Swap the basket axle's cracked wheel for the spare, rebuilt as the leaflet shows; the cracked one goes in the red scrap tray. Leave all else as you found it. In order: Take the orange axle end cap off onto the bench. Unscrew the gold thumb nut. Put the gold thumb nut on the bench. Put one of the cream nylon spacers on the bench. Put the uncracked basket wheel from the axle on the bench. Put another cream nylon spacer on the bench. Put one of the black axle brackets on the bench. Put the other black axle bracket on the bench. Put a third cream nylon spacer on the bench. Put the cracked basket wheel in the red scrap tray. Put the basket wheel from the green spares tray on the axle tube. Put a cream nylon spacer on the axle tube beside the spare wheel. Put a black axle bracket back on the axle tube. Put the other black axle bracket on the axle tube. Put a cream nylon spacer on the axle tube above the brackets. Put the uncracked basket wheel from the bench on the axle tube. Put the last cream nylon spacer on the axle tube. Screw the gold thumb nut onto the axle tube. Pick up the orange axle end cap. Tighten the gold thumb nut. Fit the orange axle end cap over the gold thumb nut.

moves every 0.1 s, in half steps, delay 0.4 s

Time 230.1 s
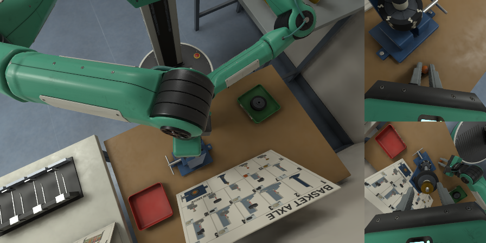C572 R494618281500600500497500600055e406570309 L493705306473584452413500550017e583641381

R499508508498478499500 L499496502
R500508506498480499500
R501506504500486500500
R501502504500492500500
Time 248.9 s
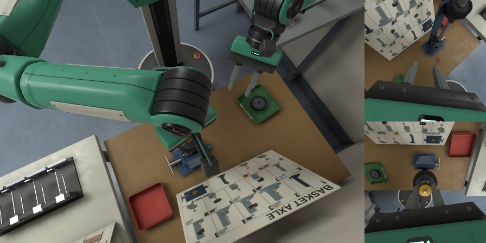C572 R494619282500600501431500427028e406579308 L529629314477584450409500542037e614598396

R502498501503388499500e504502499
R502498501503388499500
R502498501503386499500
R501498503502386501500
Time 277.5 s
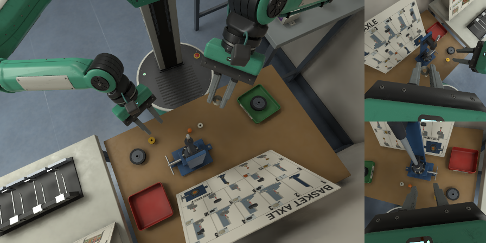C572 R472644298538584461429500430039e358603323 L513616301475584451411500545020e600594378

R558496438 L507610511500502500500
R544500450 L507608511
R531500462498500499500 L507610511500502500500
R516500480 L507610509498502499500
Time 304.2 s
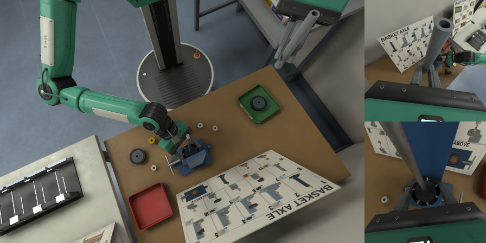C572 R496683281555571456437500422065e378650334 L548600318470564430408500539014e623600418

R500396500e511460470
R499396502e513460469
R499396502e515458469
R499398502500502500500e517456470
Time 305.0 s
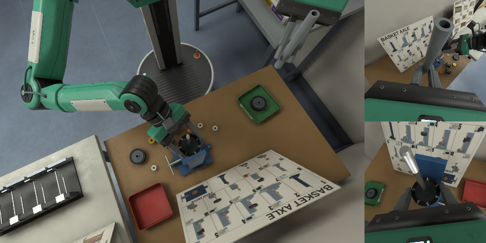C572 R496640281555571456437500422065e381633321 L548600318470564430408500539014e623600418

R499396502
R481408495499498497500
R452428485
R422462474500496500500
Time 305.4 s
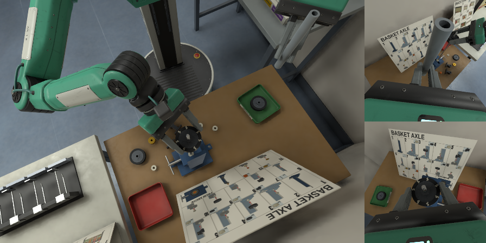C572 R496619281554571455437500423065e385622316 L548600318470564430408500539014e623600418

R406496466500494500500
R404526459500494500500
R412546454500494500500
R430564452500494500500
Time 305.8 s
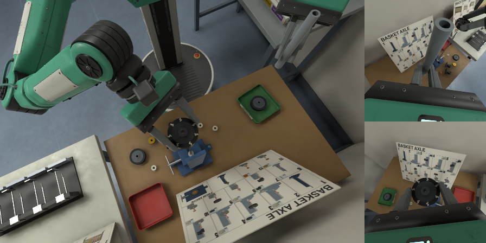C572 R490601279555570456438500422065e381614315 L548600318470564430408500539014e624600418

R452580451500494500500
R469590451500496500500
R479596452500496500500
R483598453500494500500
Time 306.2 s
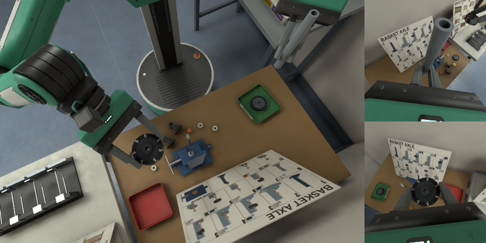C572 R471608269557571459441500419065e364618323 L547600318470564430408500539014e623600418

R485596454500494500500
R485596452499496502500
R486596455499496502500
R486596455500496500500
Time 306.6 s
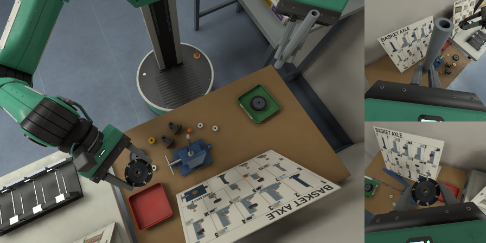C572 R465628258559571461445500417065e361626328 L548600318470564430408500539014e624600418

R485598454500496500500
R485598454500494500500
R486596455
R490598462498496499500
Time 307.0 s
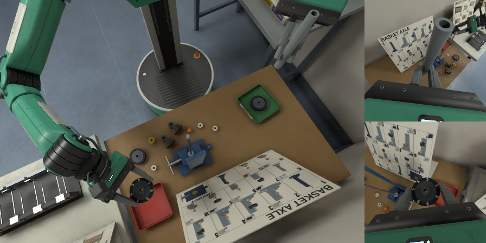C572 R462649247560571463448500415065e363632330 L548600318470564430408500539014e623600418

R492604474
R495594485
R497574497500500500500
R499544502
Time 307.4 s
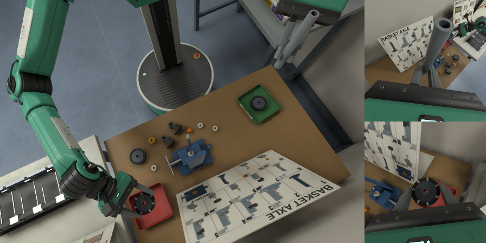C572 R460668238561571465450501413065e368637330 L547600318470564430408500539014e623600418

R501518503
hold
hold
hold
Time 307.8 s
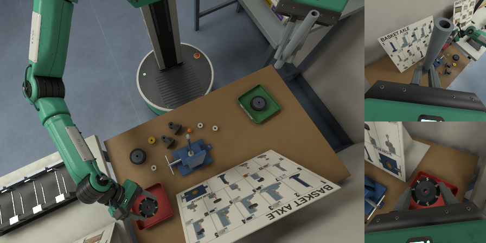C572 R458689233562571466452500413065e374644331 L548600318470565430408500539014e623600418

hold
R500516500
R499536497
R499548496
R501544496500498500500
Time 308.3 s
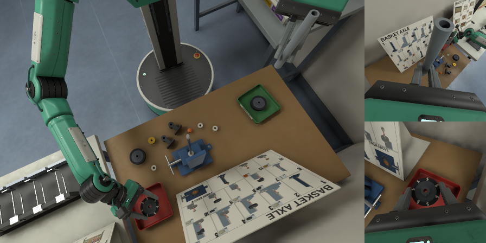C572 R459690233562571466451500413065e374644331 L548600318470564430408500539014e624600418

R500532500
R499520502
hold
hold
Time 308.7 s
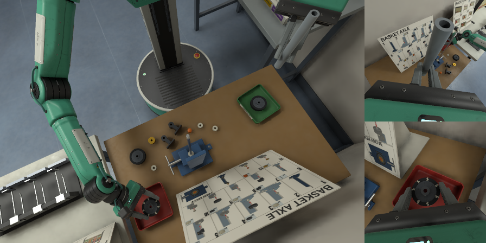C572 R459698232562571466452500412065e378647331 L548600318470565430408500539014e623600418

hold
R500498500500500500500
hold
hold
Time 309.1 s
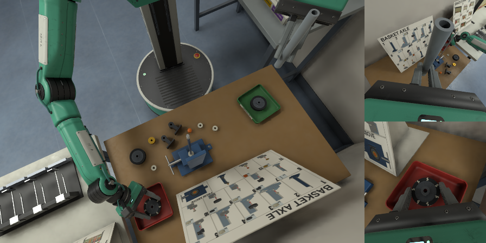C572 R459701232562570466452500412065e379648332 L548600319470564429408500539014e624600418

hold
hold
R499500504500500500514
hold
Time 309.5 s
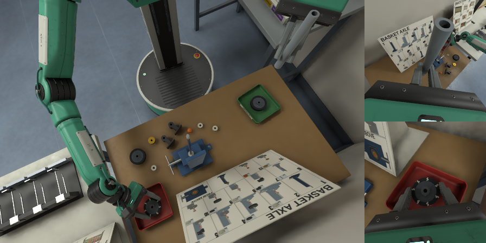C572 R459701232562570466452500412065e380648332 L548600318470564430408500539014e623600418

R499498502
hold
R499490502
R499470504
R498446506
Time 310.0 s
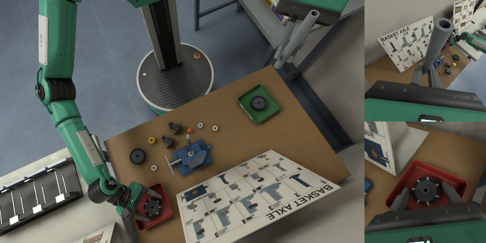C572 R459702232562570466452500412079e379648332 L548600318470564430408500539014e623600418

R500418513499500502500
R501408528
R501430562500496500500
R500464594500492500500
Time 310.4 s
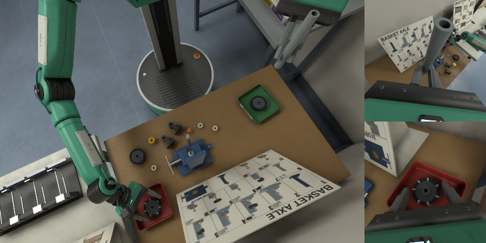C572 R459698232562570466452500412079e377646331 L548600318470564430408500539014e624600418

R499486610500490500500
R500496613500490500500
R502500613503490499500
R502500613503490499500
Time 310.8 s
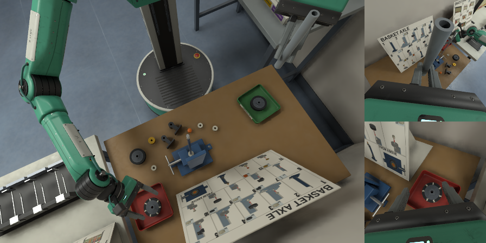C572 R459683241562571467454500411079e364642335 L548600318470564430408500539014e623600418

R501500615500490500500
R506502615500490500500
R515500612500490500500
R530500606500490500500
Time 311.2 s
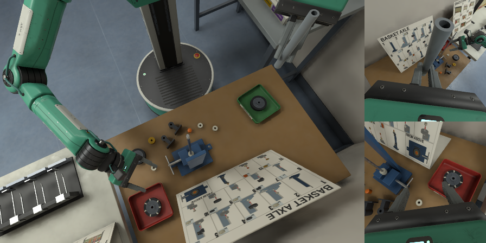C572 R458681265565571471459500409079e351640344 L548600318470564430408500539014e623600418

R550500599501490498500
R569500586503488499500
R585500571502488501500
R595500560500490500500
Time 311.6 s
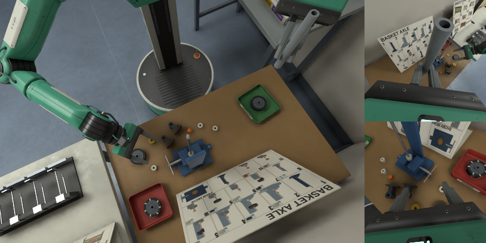C572 R460681289566571475466499406079e344639351 L547600318470564430408500539014e623600418

R600498553500490500500
R599498548500490500500
R602498547500490500500
R603500545500490500500
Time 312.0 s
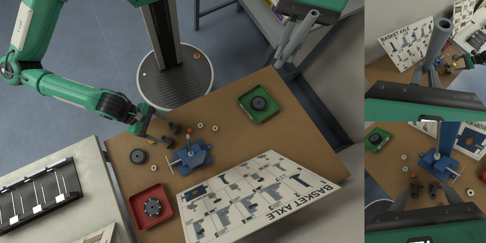C572 R476682306568571481473500404079e353649350 L548600318470565430408500539014e623600417

R604498542
R603498539500494500500
R604498537
R606498532
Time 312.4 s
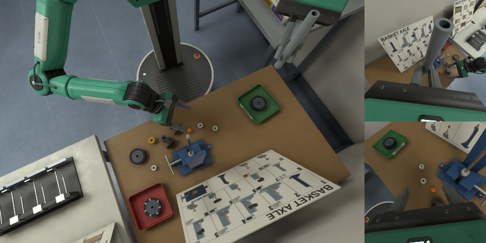C572 R497682316569571486481500402079e372659345 L548600318470565430408500539014e623600417

R606498530
R605498527
R605498527
R605498527
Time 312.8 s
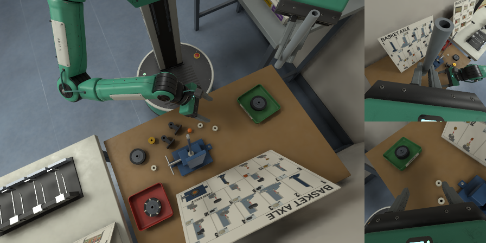C572 R520682324569571489484500401079e395666344 L548600318470564430408500539014e623600417

R605498527
R603504526
R597520524
R580538520499500497500
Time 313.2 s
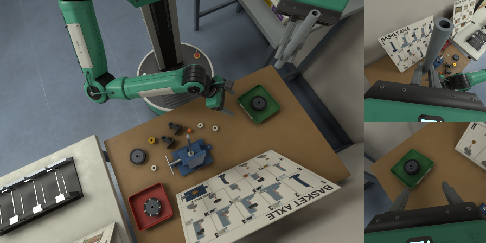C572 R543682330569571489484500401079e418668344 L548600318470564430408500539014e623600418

R547550512
R515550505
R499530502
hold
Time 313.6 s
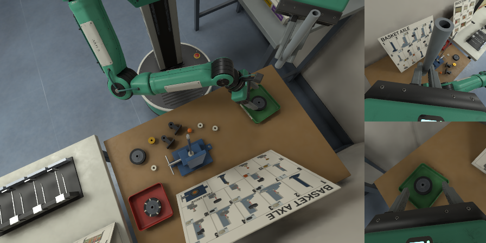C572 R563684335569571489484500401079e434667347 L548600318470564430408500539014e623600417

hold
hold
hold
R496498501
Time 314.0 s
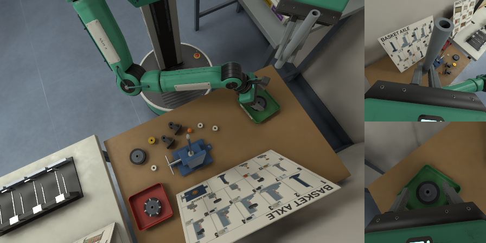C572 R569693337570571489484500401079e438668351 L548600318470564430408500539014e623600417

hold
R496498499
hold
hold
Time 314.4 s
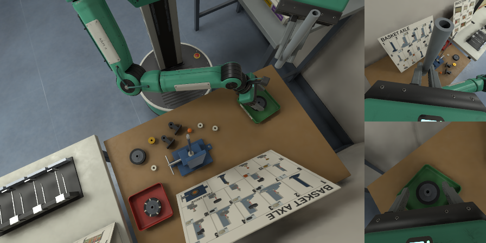C572 R569693337570571489484500401079e438668351 L548600318470564430408500539014e623600417

R497498501
R499500502
R503506499
R505514498500498500500
R503522499
R499526502500500500500
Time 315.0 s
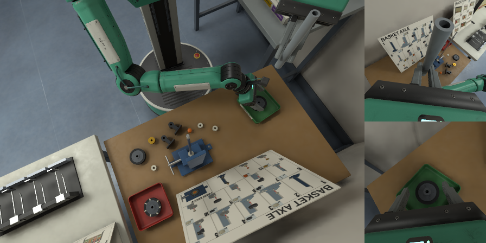C572 R569693336570571489484500401079e438668351 L548600318470564430408500539014e623600417

R497528501
R497522501
R497512501
hold
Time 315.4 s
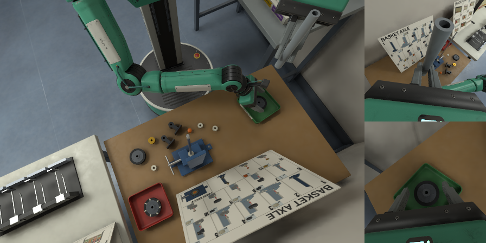C572 R570696336570571489485500401079e439668351 L548600318470564430408500539014e623600417

hold
R497496501500500500476
hold
hold
